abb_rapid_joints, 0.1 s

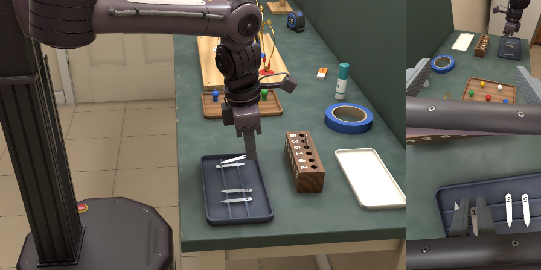R joints 105 79 -115 106 -71 -4 -61, 445 -404 64, 14 0 -99, -5 -100 0, 8. L joints 31 50 -10 119 -64 18 -120, 479 83 314, 25 -92 -29, -97 -24 -9, 110. Torso joints 711. Camera 308 -1204 615, 4 84 -53, 100 -6 -2
T_ROB_R: MoveAbsJ [104.5,78.8,-115.3,106.2,-71.2,-4.3,-60.6], vmax, fine, tool0;
T_ROB_R: g_MoveTo 8.1;
T_ROB_L: MoveAbsJ [31.5,50.5,-10.1,118.6,-63.8,18.0,-119.6], vmax, fine, tool0;
T_ROB_L: g_MoveTo 110.0;
Set_torso [711.3];

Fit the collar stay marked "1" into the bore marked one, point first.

T_ROB_R: MoveAbsJ [105.1,85.2,-113.9,112.2,-65.9,-10.4,-62.1], vmax, fine, tool0;
T_ROB_R: g_MoveTo 5.4;
T_ROB_L: MoveAbsJ [31.6,50.4,-10.2,118.4,-63.9,17.9,-119.6], vmax, fine, tool0;
